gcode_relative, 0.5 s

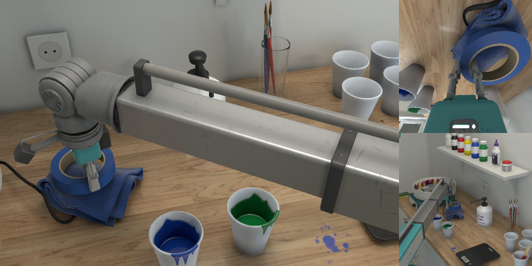R -48 1012 1000, 0 1 -100, 50 87 1, 15. Camera -428 548 1584, 64 41 -65, 53 -85 -1

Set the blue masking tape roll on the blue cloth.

G91 G1 X0.2 Y-0.6 Z-11.4 A0.0 B0.0 C0.0 S0.3
